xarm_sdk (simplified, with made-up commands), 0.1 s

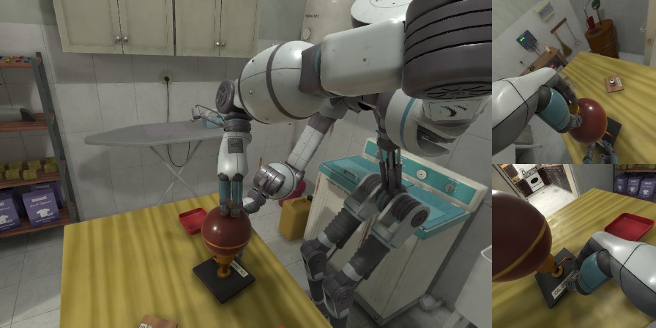R 580 132 35, 19 74 -64, 86 -45 -26, 12, tips 22 35 154, 23 79 155, 9 54 93. L 619 186 251, 0 1 -100, -17 -99 -1, 26, tips 21 -33 153, 30 -79 154, 6 -80 155. Camera 777 709 639, -31 -83 -45, -95 31 9
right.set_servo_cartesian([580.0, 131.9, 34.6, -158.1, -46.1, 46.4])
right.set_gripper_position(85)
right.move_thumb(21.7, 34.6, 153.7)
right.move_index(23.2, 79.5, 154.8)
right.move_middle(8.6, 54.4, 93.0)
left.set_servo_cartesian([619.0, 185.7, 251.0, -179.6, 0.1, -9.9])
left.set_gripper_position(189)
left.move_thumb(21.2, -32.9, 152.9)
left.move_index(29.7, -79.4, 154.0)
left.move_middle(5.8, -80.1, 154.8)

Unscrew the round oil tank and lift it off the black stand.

right.set_servo_cartesian([578.8, 132.5, 12.0, -156.2, -43.4, 45.0])
right.set_gripper_position(195)
right.move_thumb(21.6, 34.2, 153.8)
right.move_index(13.2, 109.3, 154.8)
right.move_middle(8.6, 54.2, 93.3)
left.set_servo_cartesian([621.6, 186.5, 253.6, -179.6, 0.3, -9.8])
left.set_gripper_position(83)
left.move_thumb(24.3, -62.0, 142.9)
left.move_index(29.3, -62.1, 147.7)
left.move_middle(6.3, -69.6, 150.6)
